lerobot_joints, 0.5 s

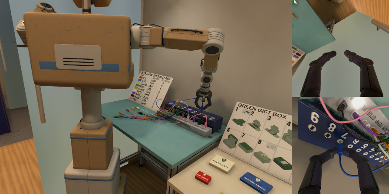R joints 85 106 -121 97 -31 -5 7, 228 -648 969, 36 -11 -93, 32 95 1, 9, tips 0 -14 146, 0 12 146. L joints 120 17 -115 135 -72 -5 129, 342 199 1130, 33 10 -94, -27 96 1, 20, tips 0 18 146, 0 -18 147. Torso joints 668. Base. Camera -833 -297 1352, 96 2 -29, 3 -100 3
{"right_j1.pos": 84.9, "right_j2.pos": 106.2, "right_j3.pos": -121.4, "right_j4.pos": 97.1, "right_j5.pos": -31.4, "right_j6.pos": -5.2, "right_j7.pos": 6.5, "right_grip.pos": 7, "right_thumb_x.pos": 0.0, "right_thumb_y.pos": -13.6, "right_thumb_z.pos": 145.9, "right_index_x.pos": 0.0, "right_index_y.pos": 11.8, "right_index_z.pos": 146.4, "left_j1.pos": 120.2, "left_j2.pos": 17.4, "left_j3.pos": -115.1, "left_j4.pos": 135.3, "left_j5.pos": -72.1, "left_j6.pos": -5.4, "left_j7.pos": 129.3, "left_grip.pos": 16, "left_thumb_x.pos": 0.0, "left_thumb_y.pos": 18.5, "left_thumb_z.pos": 146.2, "left_index_x.pos": 0.0, "left_index_y.pos": -18.5, "left_index_z.pos": 146.7, "t1.pos": 668.1, "forward.pos": 0.0, "left.pos": 0.0, "turn_left.pos": 0.0}

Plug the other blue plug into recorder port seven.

{"right_j1.pos": 84.6, "right_j2.pos": 105.1, "right_j3.pos": -123.4, "right_j4.pos": 96.2, "right_j5.pos": -29.3, "right_j6.pos": -5.0, "right_j7.pos": 6.9, "right_grip.pos": 0, "right_thumb_x.pos": 0.0, "right_thumb_y.pos": 10.7, "right_thumb_z.pos": 132.6, "right_index_x.pos": 0.0, "right_index_y.pos": -24.2, "right_index_z.pos": 124.4, "left_j1.pos": 120.2, "left_j2.pos": 17.3, "left_j3.pos": -115.1, "left_j4.pos": 135.2, "left_j5.pos": -72.2, "left_j6.pos": -5.3, "left_j7.pos": 129.3, "left_grip.pos": 16, "left_thumb_x.pos": 0.0, "left_thumb_y.pos": 19.3, "left_thumb_z.pos": 146.2, "left_index_x.pos": 0.0, "left_index_y.pos": -18.8, "left_index_z.pos": 146.0, "t1.pos": 668.0, "forward.pos": 0.0, "left.pos": 0.1, "turn_left.pos": 0.0}
